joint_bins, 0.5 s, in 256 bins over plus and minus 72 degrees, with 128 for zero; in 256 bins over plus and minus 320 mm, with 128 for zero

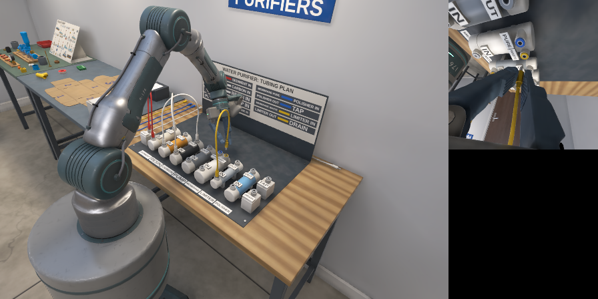R joints -30 43 92 153 -71 -32, 526 166 130, -10 -56 -82, 98 -21 3, 11. Torso joints 186. Base. Camera 14 -581 727, 45 68 -57, 85 -53 4

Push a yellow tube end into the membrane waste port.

128 129 128 128 128 128 0 128 128 128 128
